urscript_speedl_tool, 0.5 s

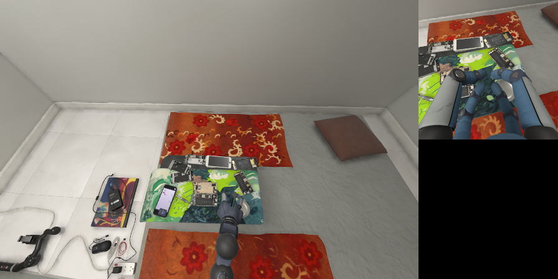R 101 765 178, 19 66 72, 57 53 -63, 22, tips 0 -19 146, 19 0 146, 0 19 146, -19 0 147. Base. Head 4 57. Camera 1231, 0 84 54, 100 0 0

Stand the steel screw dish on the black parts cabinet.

speedl(in_tool([-0.070, 0.215, 0.007, -0.22, 0.05, 0.19]), a=5)
rq_move(217)
set_thumb([0.000, 0.000, 0.000])
set_index([0.000, 0.000, 0.000])
set_middle([0.000, 0.000, 0.000])
set_ring([0.000, 0.000, 0.000])
set_base([0.000, 0.000, 0.000])
set_head([0.00, 0.00])
